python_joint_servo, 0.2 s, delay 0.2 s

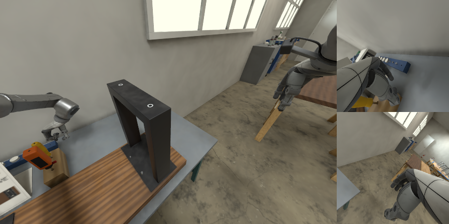R joints 81 100 -42 122 -94 106 -103, 444 -383 1094, 0 0 -100, 78 -62 0, 62, tips 12 12 134, 25 90 135, 6 90 135, -11 91 131. L joints 84 66 -119 54 -93 81 -76, 594 627 749, -23 2 -97, 20 -98 -6, 10, tips 17 -32 122, 18 -70 124, 7 -47 80, -11 -44 71. Torso joints 578. Base. Head -2 37. Camera 141 -3 1290, 79 -3 -61, -4 -100 0
right.servo_j([1.411, 1.742, -0.732, 2.123, -1.640, 1.845, -1.797])
right.gripper.move(0.062)
right.move_thumb(0.012, 0.012, 0.134)
right.move_index(0.025, 0.090, 0.135)
right.move_middle(0.006, 0.090, 0.135)
right.move_ring(-0.011, 0.091, 0.131)
left.servo_j([1.466, 1.148, -2.071, 0.946, -1.621, 1.419, -1.329])
left.gripper.move(0.010)
left.move_thumb(0.017, -0.032, 0.122)
left.move_index(0.018, -0.070, 0.124)
left.move_middle(0.007, -0.047, 0.080)
left.move_ring(-0.011, -0.044, 0.071)
torso.move(0.578)
base.move(0.000, 0.000, 0.000)
head.move(-0.036, 0.652)

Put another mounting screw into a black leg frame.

right.servo_j([1.413, 1.741, -0.732, 2.121, -1.641, 1.848, -1.798])
right.move_index(0.025, 0.091, 0.135)
right.move_ring(-0.011, 0.090, 0.131)
left.servo_j([1.436, 1.257, -2.110, 0.952, -1.717, 1.120, -1.605])
left.gripper.move(0.011)
left.move_thumb(0.016, -0.031, 0.122)
left.move_index(0.018, -0.069, 0.124)
left.move_ring(-0.011, -0.043, 0.071)
